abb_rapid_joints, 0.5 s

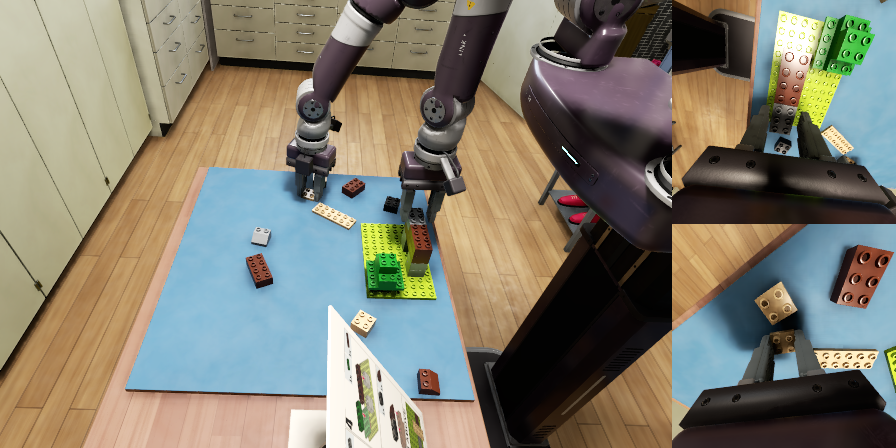R joints -1 64 35 53 0 27 -68, 512 -186 902, 1 0 -100, -93 36 -1, 31. L joints -43 46 23 106 -2 5 -44, 303 -37 986, 0 1 -100, 100 3 0, 41. Torso joints 919. Base. Camera 495 541 1495, -5 -72 -69, -100 0 7
T_ROB_R: MoveAbsJ [-0.6,64.2,35.4,53.2,-0.4,26.8,-67.6], vmax, fine, tool0;
T_ROB_R: g_MoveTo 31.0;
T_ROB_L: MoveAbsJ [-43.0,46.1,23.0,106.4,-1.8,4.9,-43.7], vmax, fine, tool0;
T_ROB_L: g_MoveTo 40.7;
Set_torso [919.4];
Set_base [0.0,0.0,0.0];

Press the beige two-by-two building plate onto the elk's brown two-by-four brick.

T_ROB_R: MoveAbsJ [-9.5,45.3,45.2,70.3,-0.6,18.3,-64.5], vmax, fine, tool0;
T_ROB_R: g_MoveTo 0.6;
T_ROB_L: MoveAbsJ [-25.6,45.3,20.9,104.5,0.3,9.5,-53.9], vmax, fine, tool0;
T_ROB_L: g_MoveTo 51.7;
Set_base [-0.1,-0.1,0.0];
